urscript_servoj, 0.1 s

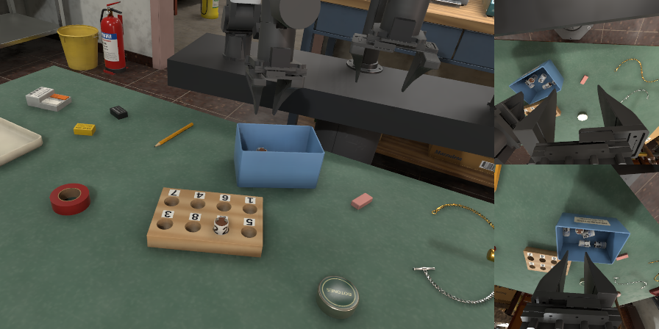R joints 28 7 122 39 91 5, 318 -164 869, 21 8 -97, -38 93 0, 30. L joints 49 21 86 70 92 49, 266 19 943, 6 0 -100, 1 100 0, 75. Camera 935 -43 1176, -80 -18 -57, -29 95 10
servoj([0.4866, 0.1147, 2.1270, 0.6737, 1.5945, 0.0944]) # right
rq_move(155) # right
servoj([0.8632, 0.3694, 1.5090, 1.2244, 1.6140, 0.8541]) # left
rq_move(0) # left

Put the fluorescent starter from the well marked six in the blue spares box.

servoj([0.4293, 0.0433, 2.0780, 0.7970, 1.5880, 0.0418]) # right
